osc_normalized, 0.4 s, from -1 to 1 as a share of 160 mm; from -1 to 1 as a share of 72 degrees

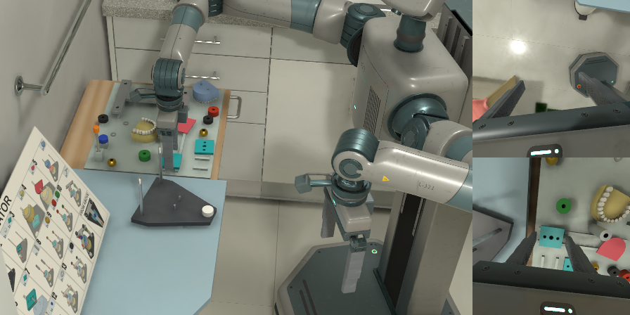R 600 -136 19, 0 0 -100, -27 -96 0, 68. L 355 487 254, 0 0 -100, 0 -100 0, 128. Base. Camera 757 1380 1319, -16 -74 -65, -98 19 3

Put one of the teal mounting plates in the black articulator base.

[-0.001, 0.000, -0.045, 0.000, 0.000, 0.000, -0.06, 0.000, 0.000, 0.000, 0.000, 0.000, 0.000, -1.00, 0.000, 0.000, 0.000]
